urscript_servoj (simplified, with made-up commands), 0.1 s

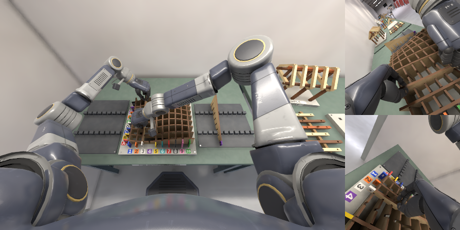R joints -5 97 -125 87 83 -19 8, 394 164 106, 16 1 -99, 0 100 1, 2, tips 15 39 124, 24 56 126, 6 56 125, -9 40 66, -21 39 60. L joints 34 70 -74 54 101 -82 -75, 559 164 128, -5 0 -100, 1 100 0, 0, tips 17 -38 124, 18 -53 126, 6 -45 63, -10 -43 56, -22 -42 51. Torso joints 671. Base. Head 0 57. Camera 104 2 662, 54 0 -84, 0 -100 0
right: servoj([-0.0915, 1.6981, -2.1783, 1.5184, 1.4547, -0.3274, 0.1457])
right: rq_move(249)
right: set_thumb([0.015, 0.039, 0.124])
right: set_index([0.024, 0.056, 0.126])
right: set_middle([0.006, 0.056, 0.125])
right: set_ring([-0.009, 0.040, 0.066])
right: set_little([-0.021, 0.039, 0.060])
left: servoj([0.5969, 1.2145, -1.2931, 0.9497, 1.7591, -1.4355, -1.3025])
left: rq_move(255)
left: set_thumb([0.017, -0.038, 0.124])
left: set_index([0.018, -0.053, 0.126])
left: set_middle([0.006, -0.045, 0.063])
left: set_ring([-0.010, -0.043, 0.056])
left: set_little([-0.022, -0.042, 0.051])
set_torso([0.671])
set_base([0.000, 0.000, 0.0000])
set_head([0.0014, 0.9998])

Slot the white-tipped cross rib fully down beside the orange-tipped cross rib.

right: servoj([-0.1036, 1.6734, -2.1890, 1.5348, 1.3878, -0.3279, 0.2161])
right: rq_move(255)
right: set_thumb([0.015, 0.042, 0.124])
right: set_index([0.024, 0.051, 0.126])
right: set_middle([0.006, 0.051, 0.125])
left: servoj([0.5953, 1.2133, -1.2934, 0.9464, 1.7583, -1.4347, -1.3051])
left: set_thumb([0.020, -0.058, 0.116])
left: set_index([0.020, -0.035, 0.118])
left: set_little([-0.021, -0.041, 0.052])
set_base([0.000, 0.000, -0.0003])
